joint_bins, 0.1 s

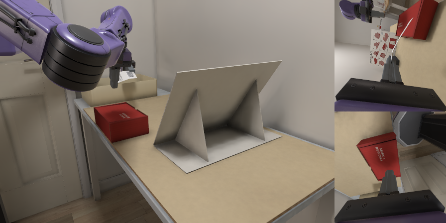R joints 44 39 122 122 35 108 122, 382 -47 966, -6 34 -94, -100 -6 4, 0. L joints 54 55 106 64 130 92 134, 538 250 963, 0 -97 -25, 0 25 -97, 0. Torso joints 832. Base. Camera 220 -818 1112, 41 86 -31, 90 -44 -2

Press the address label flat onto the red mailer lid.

134 116 115 120 116 133 133 0 120 127 131 140 131 115 131 7 128 128 128 128
